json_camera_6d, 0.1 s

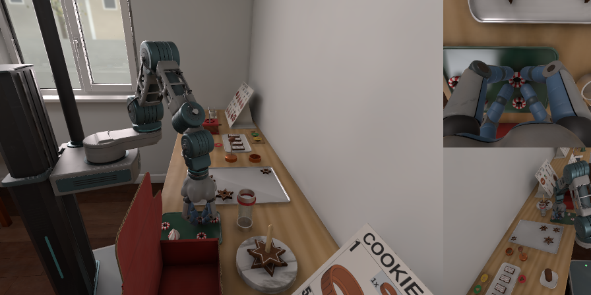R -70 226 734, -1 91 42, 76 28 -58, 24, tips 0 -21 157, 21 0 157, 0 22 156, -22 0 157. Base. Camera 540, 2 -91 -42
{"arm": {"position": [-0.070, 0.226, 0.734], "rotation": [0.646, -0.311, 0.697, 0.763, 0.281, -0.582], "gripper": 0.024, "thumb": [0.000, -0.021, 0.157], "index": [0.021, 0.000, 0.157], "middle": [0.000, 0.022, 0.156], "ring": [-0.022, 0.000, 0.157]}, "base": [0.000, 0.000, 0.000]}

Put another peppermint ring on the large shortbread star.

{"arm": {"position": [-0.059, 0.203, 0.715], "rotation": [0.646, -0.311, 0.697, 0.763, 0.279, -0.583], "gripper": 0.009, "thumb": [0.000, -0.019, 0.156], "index": [0.017, 0.000, 0.155], "middle": [0.000, 0.019, 0.155], "ring": [-0.019, 0.000, 0.155]}, "base": [0.000, 0.000, 0.000]}
